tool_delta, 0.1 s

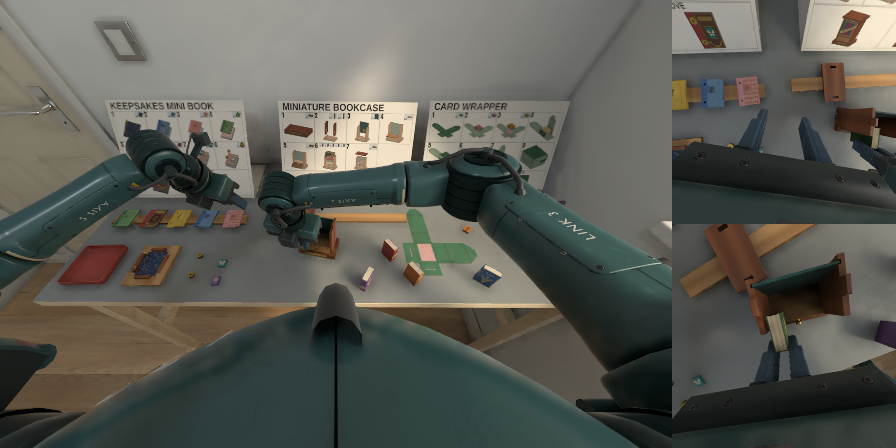R -86 460 326, 5 98 21, 97 0 -23, 14. L -254 385 396, 12 89 43, 96 1 -28, 44. Base. Head 0 50. Camera 541, 0 76 65, 100 0 0

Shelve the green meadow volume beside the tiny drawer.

R509499502500500500496 L500500500
